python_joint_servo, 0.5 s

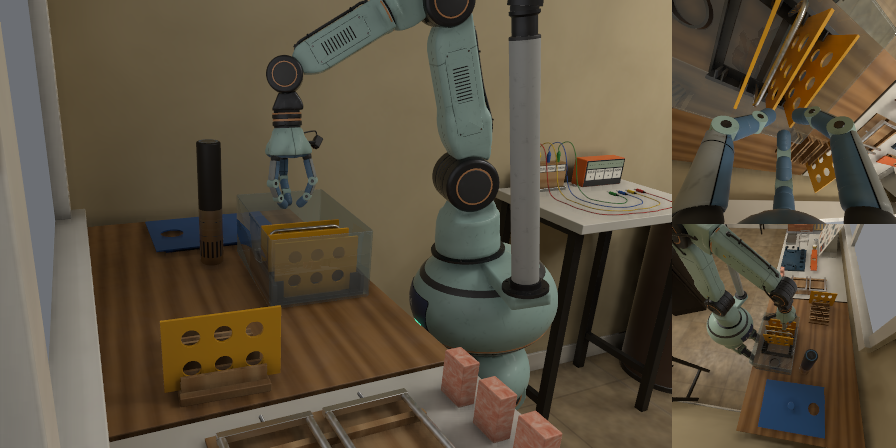R joints -3 -1 115 10 61 -108, 353 56 201, -6 16 -99, -26 95 17, 23, tips 0 -19 147, 17 10 147, -17 9 147. Torso joints 252. Base. Camera 384 1204 553, -10 -94 -33, -99 10 4
arm.servo_j([-0.046, -0.026, 2.007, 0.176, 1.060, -1.884])
arm.gripper.move(0.023)
arm.move_thumb(0.000, -0.019, 0.147)
arm.move_index(0.017, 0.010, 0.147)
arm.move_middle(-0.017, 0.009, 0.147)
torso.move(0.252)
base.move(0.000, 0.000, 0.000)

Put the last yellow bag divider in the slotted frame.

arm.servo_j([-0.353, 0.115, 1.834, 0.074, 1.043, -1.519])
arm.move_middle(-0.016, 0.009, 0.147)
